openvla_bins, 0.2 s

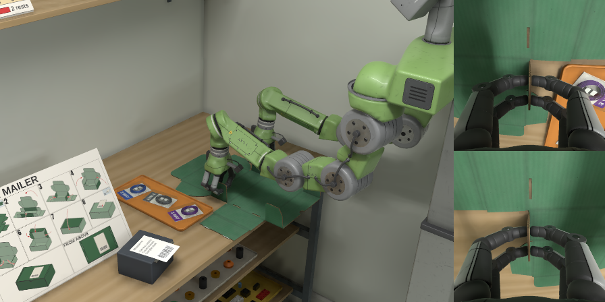R 114 47 2150, -12 88 46, -61 29 -74, 0, tips 18 -8 131, 18 7 131, -18 7 131, -18 -8 131. L -29 129 1989, -3 83 56, -62 42 -66, 0, tips 18 7 131, 18 -7 131, -18 -7 131, -18 7 131. Base. Camera 1091, 3 -88 -47

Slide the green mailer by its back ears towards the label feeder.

128 128 128 128 128 128 6 128 126 128 128 130 128 128 130 128 128 126 128 128 128 128 128 128 128 5 128 130 128 128 126 128 128 126 128 128 130 128 128 128 128
